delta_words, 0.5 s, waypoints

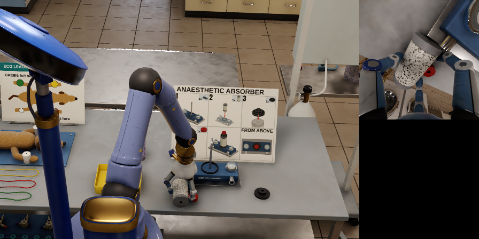R 60 1357 1417, 0 100 0, 100 0 3, 75, tips 0 -45 147, 39 23 147, -39 23 147. Base. Camera 1391, 2 59 81, 100 -3 0

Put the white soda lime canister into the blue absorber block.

R right 0 close 32t500518495i481488495m522487493
